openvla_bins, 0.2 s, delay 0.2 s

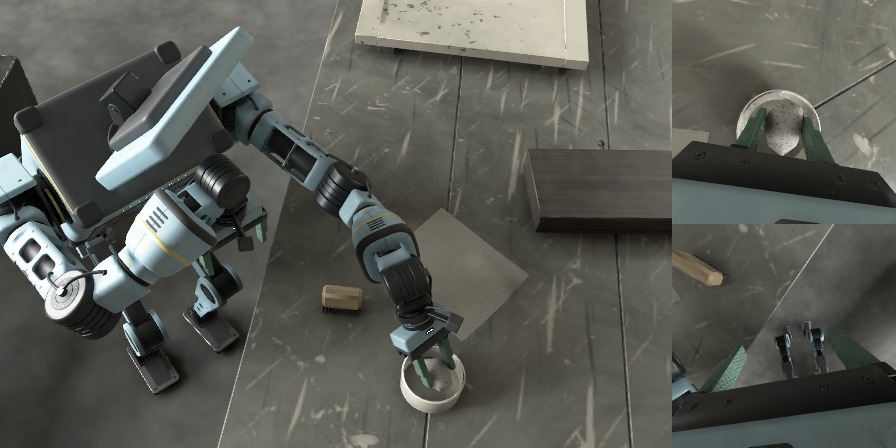R -190 52 1380, -1 59 81, -77 51 -38, 110. L 193 279 1381, 35 85 40, -77 50 -39, 48. Camera 1347, 1 -59 -80

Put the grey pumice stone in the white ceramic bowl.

128 128 128 128 128 128 255 128 130 131 128 128 128 88
